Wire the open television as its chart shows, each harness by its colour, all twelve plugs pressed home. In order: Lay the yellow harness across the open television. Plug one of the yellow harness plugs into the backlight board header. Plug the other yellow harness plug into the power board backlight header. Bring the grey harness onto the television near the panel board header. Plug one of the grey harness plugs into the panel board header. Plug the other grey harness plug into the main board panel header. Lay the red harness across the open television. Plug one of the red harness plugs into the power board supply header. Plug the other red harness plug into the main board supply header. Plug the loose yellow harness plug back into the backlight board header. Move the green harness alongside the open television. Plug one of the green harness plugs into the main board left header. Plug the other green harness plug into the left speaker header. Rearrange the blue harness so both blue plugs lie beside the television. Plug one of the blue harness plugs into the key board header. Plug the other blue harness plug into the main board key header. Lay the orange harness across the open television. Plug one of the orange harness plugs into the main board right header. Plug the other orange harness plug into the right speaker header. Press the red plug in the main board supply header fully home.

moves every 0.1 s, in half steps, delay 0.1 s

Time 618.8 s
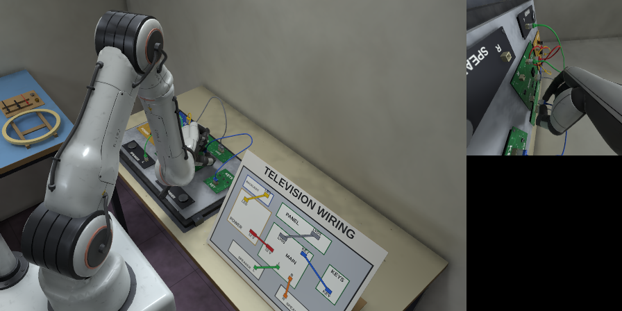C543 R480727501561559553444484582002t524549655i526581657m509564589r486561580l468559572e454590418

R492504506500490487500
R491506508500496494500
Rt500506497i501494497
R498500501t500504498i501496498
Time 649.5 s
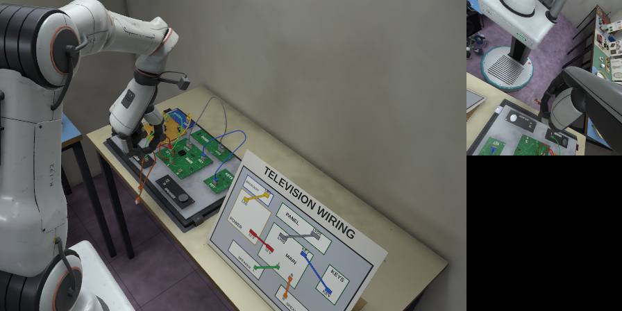C543 R446682452521597516423526441000t524557655i527573657m509565588r486562579l469560572e432569374

R492500499
Rt504525484i505475482
Rt504521487i505479485m500500499r499500499l500500499
Rt503517490i504483488m500500498r499501498
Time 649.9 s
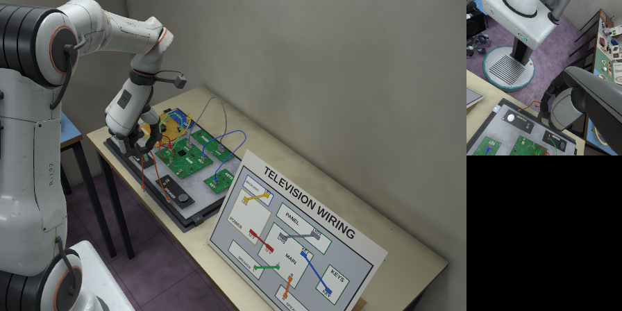C543 R444682452520597516425526440000t524557655i527573657m509564588r486562579l469560572e432569374

Rt502514492i503486491m500500499
Rr500500499
Rm500500501r500499500l501500501
Rr500499501
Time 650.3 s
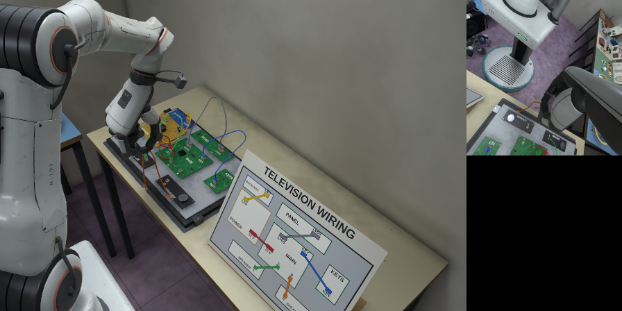C543 R444682452520597516424526440000t524557655i527573658m509564587r486562578l468560571e432569374

Rm500500501
Rm500500501
hold
hold
